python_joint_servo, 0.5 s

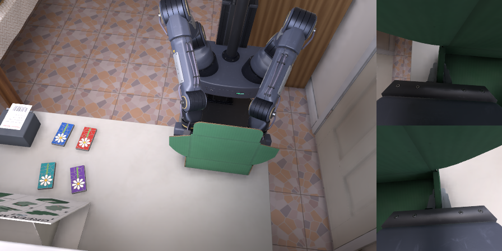R joints -12 38 -2 88 -36 38 33, 604 -151 790, 40 0 -92, 0 -100 0, 9. L joints -31 44 -20 85 -20 37 29, 606 79 791, 41 0 -91, 0 -100 0, 9. Torso joints 338. Base. Camera 1166 -135 1790, -57 -2 -82, -12 99 5
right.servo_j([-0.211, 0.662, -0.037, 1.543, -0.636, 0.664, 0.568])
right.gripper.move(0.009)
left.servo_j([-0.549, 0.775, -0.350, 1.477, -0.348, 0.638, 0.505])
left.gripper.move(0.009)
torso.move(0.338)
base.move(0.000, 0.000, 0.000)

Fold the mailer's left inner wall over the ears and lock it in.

right.servo_j([-0.064, 0.723, 0.018, 1.387, -0.577, 0.697, 0.370])
right.gripper.move(0.036)
left.servo_j([-0.572, 0.935, -0.333, 1.251, -0.318, 0.733, 0.555])
left.gripper.move(0.036)
base.move(0.000, 0.000, 0.001)
